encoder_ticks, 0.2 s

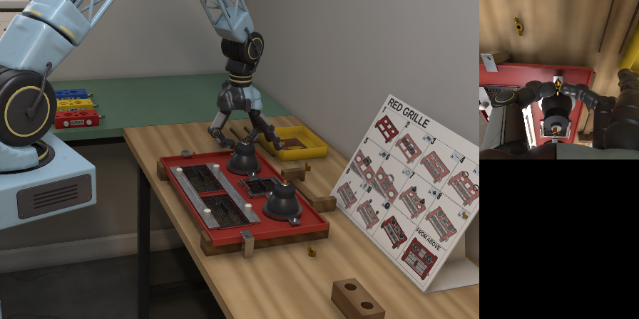R joints -13 42 -1 102 1 36 29, 718 138 36, 0 0 -100, 95 -30 0, 7, tips 0 -18 158, 30 110 167, 0 12 160, -30 110 167. Torso joints 488. Camera -332 -1118 728, 59 70 -41, 78 -62 6
1904,2522,2037,3210,2055,2459,2376,7,0,-18,158,30,110,167,0,12,160,-30,110,167,488

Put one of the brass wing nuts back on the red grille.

1905,2526,2037,3211,2055,2453,2376,0,0,-16,157,30,110,168,0,9,159,-30,110,167,488
